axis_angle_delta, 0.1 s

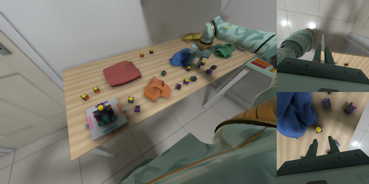R 476 -618 87, 7 -15 -99, -90 -43 0, 36. L 373 311 183, -1 0 -100, 100 -8 -1, 12. Base. Head -30 52. Camera 202 -38 452, 53 -31 -79, -50 -87 0

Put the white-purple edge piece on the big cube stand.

right position: 0.9 -5.9 -0.6; rotation: -0.45 -0.31 0.84 3.0
left position: 0.0 0.0 0.0
base: 0.0 0.0 0.0
